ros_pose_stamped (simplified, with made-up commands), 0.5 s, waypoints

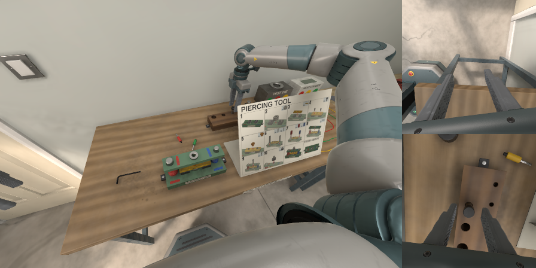R 660 -379 950, 0 0 -100, -100 0 0, 48. L 422 480 991, 0 0 -100, 98 21 0, 60. Base. Head -17 48. Camera 130 -23 1410, 63 -20 -75, -30 -96 0
right_pose: {position: {x: 0.6595, y: -0.3785, z: 0.9496}, orientation: {x: 0.708, y: -0.706, z: -0.001, w: 0.002}}
right_gripper: {position: 0.0479}
left_pose: {position: {x: 0.4217, y: 0.4805, z: 0.9907}, orientation: {x: -0.630, y: -0.776, z: 0.000, w: 0.001}}
left_gripper: {position: 0.0598}
base: {forward: 0.0000, left: 0.0000, turn_left: 0.000}
head: {pan: -0.300, tilt: 0.845}

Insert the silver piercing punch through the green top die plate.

right_pose: {position: {x: 0.6591, y: -0.3778, z: 0.9445}, orientation: {x: 0.708, y: -0.706, z: -0.001, w: 0.001}}
right_gripper: {position: 0.0079}
left_pose: {position: {x: 0.4215, y: 0.4805, z: 0.9908}, orientation: {x: -0.630, y: -0.776, z: 0.000, w: 0.001}}
base: {forward: 0.0001, left: 0.0000, turn_left: 0.000}
